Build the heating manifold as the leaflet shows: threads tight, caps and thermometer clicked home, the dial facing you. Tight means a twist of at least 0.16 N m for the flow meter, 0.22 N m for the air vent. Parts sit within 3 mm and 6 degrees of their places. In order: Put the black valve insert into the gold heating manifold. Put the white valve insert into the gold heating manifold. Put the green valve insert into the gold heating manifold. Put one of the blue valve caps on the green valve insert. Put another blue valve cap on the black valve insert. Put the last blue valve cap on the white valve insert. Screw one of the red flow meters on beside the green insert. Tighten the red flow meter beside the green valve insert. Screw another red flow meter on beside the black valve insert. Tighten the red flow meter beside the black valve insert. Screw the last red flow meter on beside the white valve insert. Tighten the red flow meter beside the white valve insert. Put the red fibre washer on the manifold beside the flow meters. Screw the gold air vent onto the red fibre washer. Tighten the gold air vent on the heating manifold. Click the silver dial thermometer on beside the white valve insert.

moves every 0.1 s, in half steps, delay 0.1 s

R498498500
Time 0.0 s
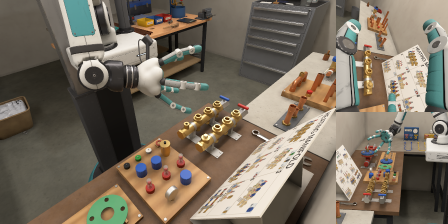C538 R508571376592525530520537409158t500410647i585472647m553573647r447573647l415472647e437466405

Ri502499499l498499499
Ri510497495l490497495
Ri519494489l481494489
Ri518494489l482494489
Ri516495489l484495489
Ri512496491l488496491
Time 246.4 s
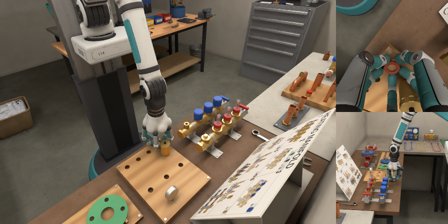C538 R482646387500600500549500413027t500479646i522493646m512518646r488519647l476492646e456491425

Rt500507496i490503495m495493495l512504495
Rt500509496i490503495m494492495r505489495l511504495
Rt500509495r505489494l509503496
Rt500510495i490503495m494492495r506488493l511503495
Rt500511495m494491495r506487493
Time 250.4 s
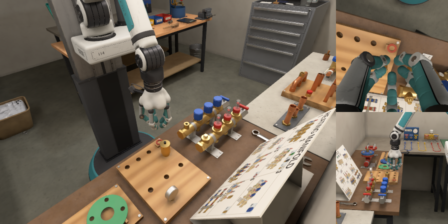C538 R482621388500600500600500506022t500481647i518494646m511516647r489515646l482494646e448475437

hold
Rt500494502i508497503m504505502r496505503l492498503
Rt500475507i526491507m515520507r485521507l470491506
Rt500455506i560480502m524533506r477532506l437480501
Rt500444499i575476488m529540501r466547499l425475487
Rt500457494i566479477m527538495r476534497l435479476
Rt500474493r483523495
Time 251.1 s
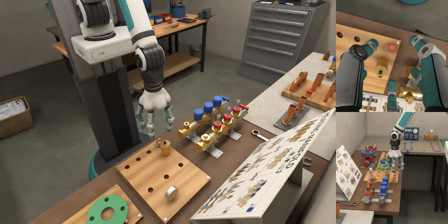C538 R482621388500600500600500506102t500436654i572477652m533545654r466547654l426476651e448475437

Rt500490496m511515495r491513495
Rt500496499i508497493
Rt500498499i503499497l497499498
Ri502499499
Rt500502499i501499499r500500499
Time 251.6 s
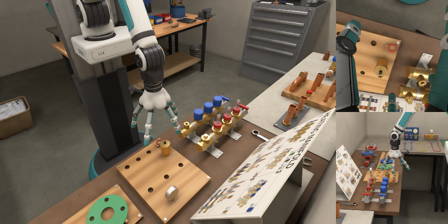C538 R482621388500600500600500506158t500411647i611464630m552572647r448572647l388464629e448475437

Rt500505500m498497500r502497500
Rt500508500m496494499r504494500
R498500500t500510500m494492499r505492500
Rt500510500m494492499r506492500
Rt500508500i504499496m494492500r506492500
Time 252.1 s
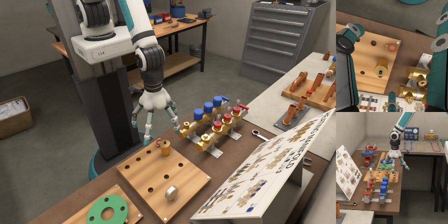C538 R482622388500600500600500506147t500419647i609464633m548566647r452566647l387463629e448475437

Rt500505500m494492500r506492500
Rt500505500m494491500r506491500
Rt500505500m493491500r506491500
Rt500507500m493491500r506491500
Rt500508500m493491500r507491500
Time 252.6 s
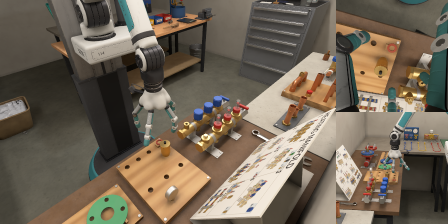C538 R482622388500600500600500506118t500430647i608464633m539553647r461553647l387463629e448475437

Rt500508500m493491500r507491500
Rt500508500m493491500r507491500
Rt500508500m493490500r507491500
Rt500508500m493490500r507491500
Rt500509500m493490500r507490500
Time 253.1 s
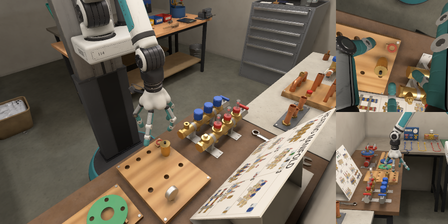C538 R482622388500600500600500506088t500442647i608464633m528540647r471540647l387463629e448475437

Rt500510500m493491500r507490500
Rt500510500m493491500r507490500
Rt500511500m497495500r504495500
Rt500511500m497495500r504495500
Rt500511500
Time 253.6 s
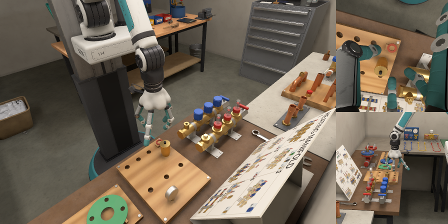C538 R482622388500600500600500506056t500458647i608464633m519526647r481527647l387463629e448475437

hold
Rt500503499i504499497m497496499r503496499l501500501
Rt500501500i504499496m499499500r500499500l501500500
Rt500503500
Rt500503499i501500499m499498499r501498499
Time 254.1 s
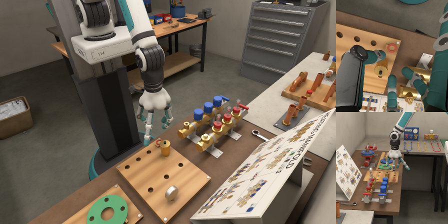C538 R482622388500600500600500506042t500468646i611464631m516522646r484522647l388463630e448475437

R496500501t500502500i502500499m501501500r499501500l496499496
R496502501t500501500i501500499r500501500l496499496
hold
R498502500i500500499l496499496
R498502500i504499496l496499496
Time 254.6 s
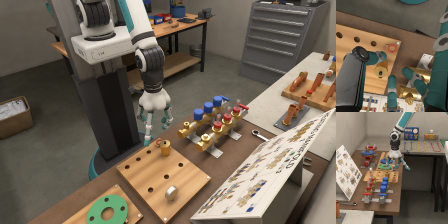C538 R482622388500600500600500506041t500471646i611464631m517523646r484523647l391465632e449476436

R498502502i504499496
R498502502
R498504500i504498496
R498504500
R498504500i503499497
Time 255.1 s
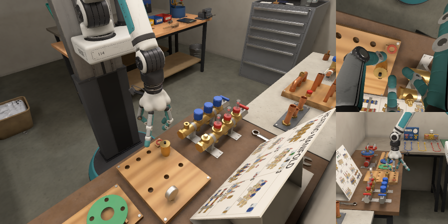C538 R482623388500600500600500506041t500471646i611464631m517523647r484523647l390465632e449476436

R498504500i500500499
R498506500
R498506500i502499498
R498506500
R498506500
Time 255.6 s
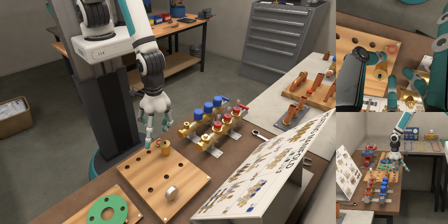C538 R482625388500600500600500506041t500471646i610464632m517523647r484523647l390465632e450477435

R498506500i501500499
R498506500
R498506500
R498506500
R496506501
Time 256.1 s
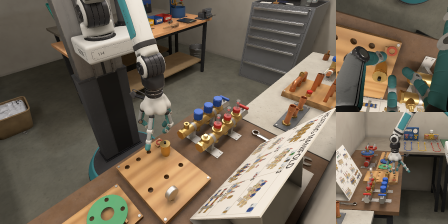C538 R482627388500600500600500506041t500471646i613463629m517523647r484523647l390465632e450479434

R496506501
R498506500
R498504500
R498504500
hold
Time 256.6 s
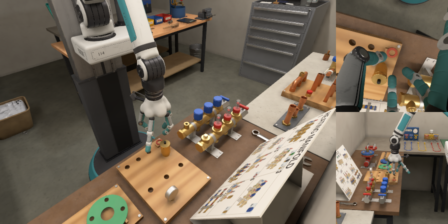C538 R482629388500600500600500506041t500471646i613463629m517523647r484523647l390465632e451480433

R498502500
R498502500
R498502500
R498502500
R498502502
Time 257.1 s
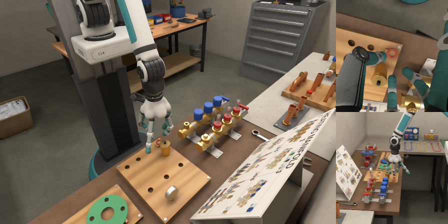C538 R482631388500600500600500506041t500471646i613463629m517523647r484523647l390465632e451481432

R498502502
hold
R498500500
hold
hold
R496512501500500502500
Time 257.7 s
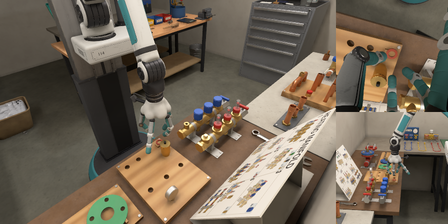C538 R482631388500600500600500506041t500471646i613463629m517523647r484523647l390465632e452481432

R496526501
R498538500
R498544500
R498544500
R498536500
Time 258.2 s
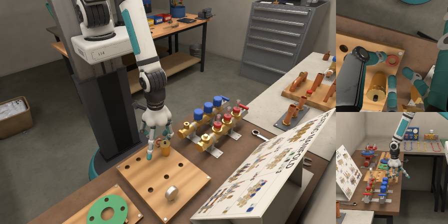C538 R482641388499600500600501506041t500471646i613463629m517523647r484523647l390465632e455487428

R498524502
R498514502
R498506500
hold
hold
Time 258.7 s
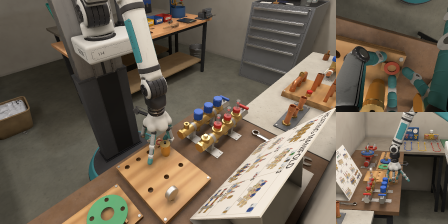C538 R482646388499600500600501506041t500471646i613463629m517523647r484523647l390465632e457491425

Rt500503500m498497500r502497500l497499497
Rt500506500m497496500r503495500
Rt500504500m497496500
Rt500504500m497496500r503495500
Rt500504500m497496500
Rt500502500m499499500r500499500
Rt500503498i499500501m498497498r502497498
